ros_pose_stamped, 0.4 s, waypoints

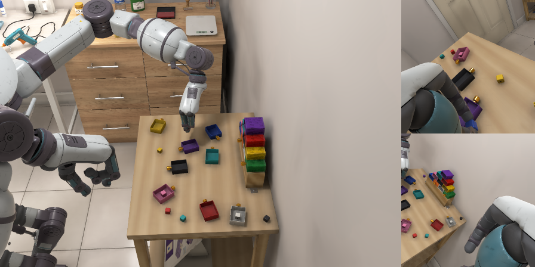R 545 -315 1208, 0 1 -100, 91 42 0, 11, tips 21 35 153, 23 80 154, 9 54 92. L 742 232 865, -1 1 -100, 21 98 1, 2, tips 21 -42 154, 24 -74 155, 9 -55 81. Base. Camera 744 -831 1834, 3 72 -69, 100 -5 -1
right_pose: {position: {x: 0.5449, y: -0.3150, z: 1.2081}, orientation: {x: -0.539, y: -0.842, z: -0.003, w: 0.001}}
right_gripper: {position: 0.0114}
right_thumb: {thumb_x: 0.0214, thumb_y: 0.0354, thumb_z: 0.1531}
right_index: {index_x: 0.0233, index_y: 0.0803, index_z: 0.1543}
right_middle: {middle_x: 0.0089, middle_y: 0.0540, middle_z: 0.0925}
left_pose: {position: {x: 0.7416, y: 0.2325, z: 0.8648}, orientation: {x: -0.104, y: -0.995, z: -0.005, w: 0.007}}
left_gripper: {position: 0.0016}
left_thumb: {thumb_x: 0.0215, thumb_y: -0.0425, thumb_z: 0.1536}
left_index: {index_x: 0.0238, index_y: -0.0742, index_z: 0.1550}
left_middle: {middle_x: 0.0089, middle_y: -0.0547, middle_z: 0.0808}
base: {forward: 0.0000, left: 0.0000, turn_left: 0.000}

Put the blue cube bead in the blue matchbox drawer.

right_pose: {position: {x: 0.5449, y: -0.3151, z: 1.2082}, orientation: {x: -0.539, y: -0.842, z: -0.003, w: 0.001}}
right_gripper: {position: 0.0117}
right_thumb: {thumb_x: 0.0215, thumb_y: 0.0350, thumb_z: 0.1531}
right_index: {index_x: 0.0232, index_y: 0.0805, index_z: 0.1543}
right_middle: {middle_x: 0.0089, middle_y: 0.0540, middle_z: 0.0922}
left_pose: {position: {x: 0.7865, y: 0.2406, z: 0.8621}, orientation: {x: 0.185, y: -0.983, z: -0.001, w: 0.002}}
left_gripper: {position: 0.0000}
left_thumb: {thumb_x: 0.0224, thumb_y: -0.0499, thumb_z: 0.1517}
left_index: {index_x: 0.0250, index_y: -0.0683, index_z: 0.1536}
left_middle: {middle_x: 0.0089, middle_y: -0.0547, middle_z: 0.0806}
base: {forward: 0.0000, left: 0.0001, turn_left: 0.000}
